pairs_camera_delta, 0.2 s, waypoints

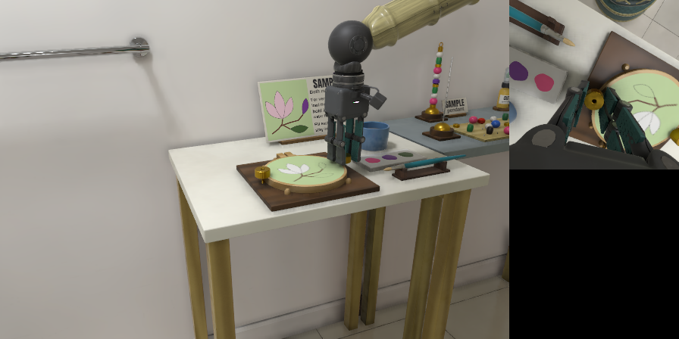R 197 -37 883, 3 93 37, -88 20 -43, 29. Base. Camera 351, -3 -93 -37

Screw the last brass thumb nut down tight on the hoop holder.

position x=+0 y=-1 z=+0 rotation rx=+0.8 ry=+24.6 rz=+9.8 grip=-8 | base forward=+0 left=+0 turn_left=+0.0
